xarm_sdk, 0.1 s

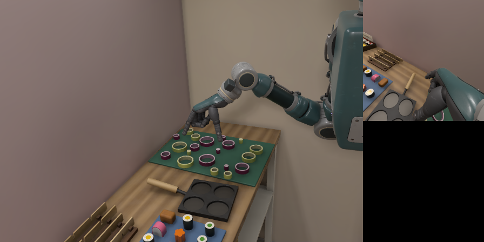R 449 -159 201, 7 31 -95, 100 1 7, 72, tips 15 -12 123, 15 105 124, 6 44 74, -10 40 66, -22 39 60. Base. Camera 149 622 660, 38 -82 -43, -92 -38 -9
arm.set_servo_cartesian([449.2, -159.1, 200.8, 175.6, -18.2, 91.9])
arm.set_gripper_position(636)
arm.move_thumb(15.1, -12.3, 123.0)
arm.move_index(15.4, 105.3, 123.8)
arm.move_middle(5.9, 43.6, 74.1)
arm.move_ring(-10.1, 39.9, 66.4)
arm.move_little(-21.5, 39.2, 60.0)
base.move(0.0, 0.0, 0.0)

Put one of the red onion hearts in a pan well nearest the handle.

arm.set_servo_cartesian([433.7, -199.7, 178.3, 176.7, -11.4, 90.6])
arm.set_gripper_position(632)
arm.move_thumb(14.9, -12.0, 123.1)
arm.move_index(15.8, 105.6, 124.2)
arm.move_middle(5.9, 43.6, 74.0)
arm.move_ring(-10.4, 40.3, 67.2)
arm.move_little(-21.3, 39.3, 59.9)
base.move(0.0, -0.1, 0.0)
